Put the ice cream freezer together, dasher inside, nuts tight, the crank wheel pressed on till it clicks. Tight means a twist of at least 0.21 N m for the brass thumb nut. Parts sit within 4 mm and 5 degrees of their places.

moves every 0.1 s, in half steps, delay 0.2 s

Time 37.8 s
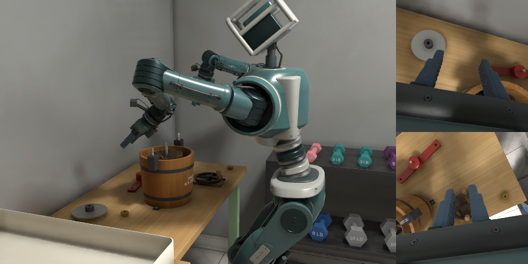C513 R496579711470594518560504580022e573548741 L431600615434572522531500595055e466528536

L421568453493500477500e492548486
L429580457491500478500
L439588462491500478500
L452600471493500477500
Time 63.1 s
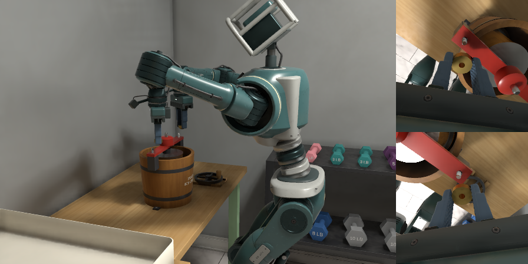C513 R482594664500600500448500586028e528549724 L463595606500600500487500599028e469523532

R481514487502500499500 L475512495
R487514491 L482512497
R494510495501500502500 L491510498
R498508499 L498510501
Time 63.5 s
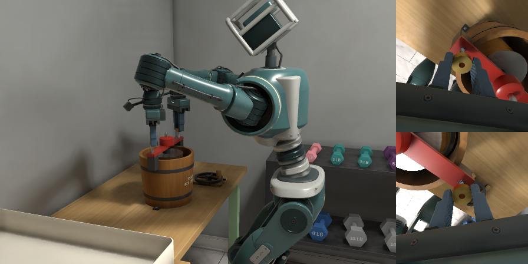C513 R479597662501600501448500586028e525550721 L459597605501600500487500599028e469525532

R500510500 L500510500
R500508500 L500508500
hold
hold
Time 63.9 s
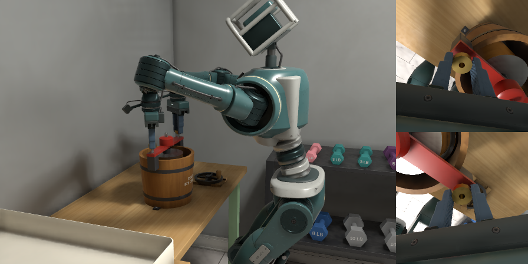C513 R478599661500600501448499586028e524551721 L458599605501600500487500599028e468526532

hold
R500502500500456500500 L500500500500476500500
R500502500500410500500 L500502500500454500500
R500502500500390500500 L500502500500444500500
R500502500500390500500e500496500 L500502500500444500500
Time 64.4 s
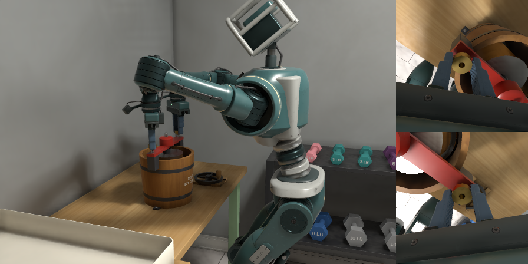C513 R478599661500600501432499573028e524552721 L458600605501600500476500597028e468526533

R498502501498388501500 L500502500500442500500
R498502501498388501500 L500504500500442500500e504486507
R499502502498388501500 L500504500499444498500
R498502501501388502500 L500502500499444498500
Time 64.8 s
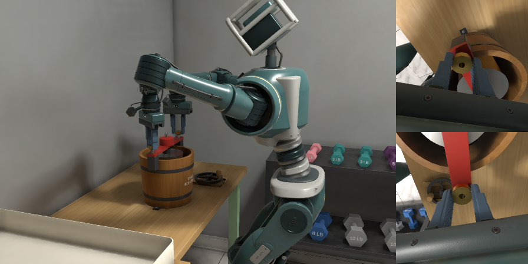C513 R478600661501600501401500513028e524551721 L458600605501600500444500583028e468525533

R498504501501388502500 L500502500500444500500
R498504501501388502500 L500502500498442501500
R498504501498388501500 L500504500498442501500
R498504501498396501500e500500500 L500504500500448500500
